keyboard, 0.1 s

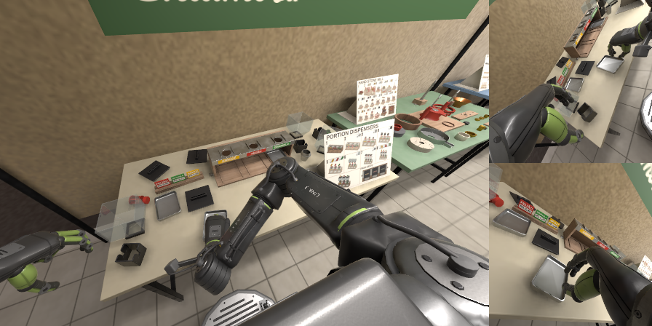R -104 585 246, -4 95 32, -10 -33 94, 18, tips 15 31 124, 24 63 126, 6 63 125, -10 40 66, -22 39 59. L -392 421 98, 0 100 0, -24 0 -97, 59, tips 15 -10 125, 24 -84 125, 6 -84 126, -10 -40 66, -22 -39 60. Base. Head -21 45. Camera 674, 0 70 71, 100 0 0

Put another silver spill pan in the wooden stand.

R> a3 f6 s3 L> x1
